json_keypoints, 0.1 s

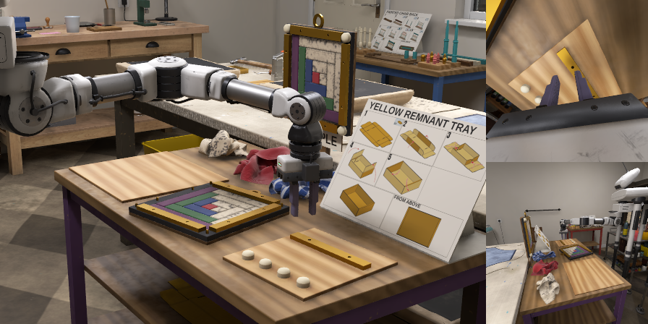R 818 -119 88, 0 0 -100, 100 3 0, 30. Base. Camera 297 -1573 642, 25 93 -28, 97 -25 0
{"arm": {"points": [818.1, -118.7, 207.5, 792.9, -120.0, 87.6, 842.9, -118.4, 87.5]}, "base": [0.0, 0.0, 0.000]}

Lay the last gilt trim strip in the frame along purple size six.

{"arm": {"points": [831.4, -139.8, 203.0, 806.5, -144.9, 83.1, 855.7, -135.7, 82.9]}}
